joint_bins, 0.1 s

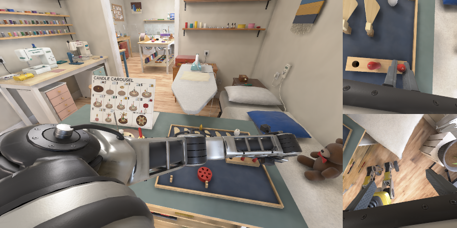R joints 161 65 -120 108 128 -115 44, 300 -320 454, 0 0 -100, 0 -100 0, 110. L joints 57 5 -57 53 18 -82 -107, 628 121 55, 42 28 -86, 55 -84 0, 13. Torso joints 416. Base. Head 50 34. Camera 97 68 538, 53 63 -56, 77 -64 0

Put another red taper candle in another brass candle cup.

128 128 128 128 128 128 128 255 129 133 130 143 130 116 128 0 128 128 128 128 128 128
